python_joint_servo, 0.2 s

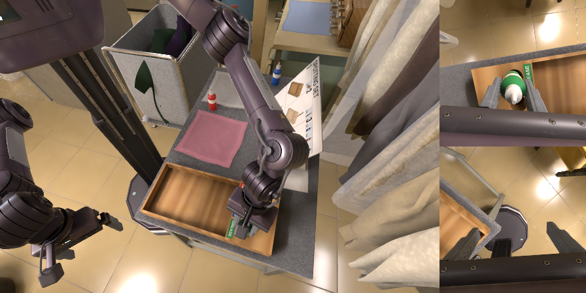R joints -4 -2 -9 104 -16 -101 24, 421 -138 180, 0 0 -100, 0 -100 0, 110. L joints 46 27 -51 50 -65 -24 26, 584 203 125, 12 -23 -97, -89 -45 0, 37. Torso joints 944. Base. Camera 671 108 701, -50 25 -83, 52 85 -6
right.servo_j([-0.071, -0.039, -0.155, 1.816, -0.272, -1.757, 0.419])
right.gripper.move(0.110)
left.servo_j([0.810, 0.473, -0.885, 0.875, -1.131, -0.423, 0.453])
left.gripper.move(0.037)
torso.move(0.944)
base.move(0.000, 0.000, 0.000)

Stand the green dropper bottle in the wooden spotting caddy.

right.servo_j([-0.070, -0.039, -0.154, 1.815, -0.272, -1.757, 0.419])
left.servo_j([0.807, 0.470, -0.888, 0.873, -1.125, -0.422, 0.449])
left.gripper.move(0.032)
